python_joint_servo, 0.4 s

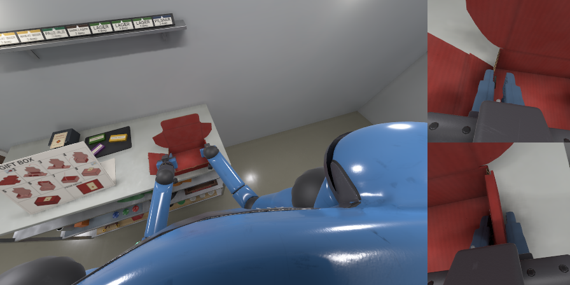R joints -17 0 93 -11 -60 20, 544 -109 29, 56 0 -83, 0 -100 0, 23. L joints -19 -12 110 -19 -50 24, 522 119 109, 79 -1 -61, -2 -100 0, 17. Torso joints 814. Base. Head -17 58. Camera 94 -19 846, 51 -16 -85, -29 -96 0
right.servo_j([-0.303, 0.002, 1.615, -0.195, -1.051, 0.349])
right.gripper.move(0.023)
left.servo_j([-0.339, -0.201, 1.921, -0.333, -0.866, 0.420])
left.gripper.move(0.017)
torso.move(0.814)
base.move(0.000, 0.000, 0.000)
head.move(-0.298, 1.009)

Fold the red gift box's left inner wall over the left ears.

right.servo_j([-0.298, -0.006, 1.592, -0.200, -1.003, 0.351])
right.gripper.move(0.022)
left.servo_j([-0.124, -0.169, 2.030, -0.081, -1.062, 0.156])
left.gripper.move(0.057)
base.move(0.000, 0.000, 0.001)
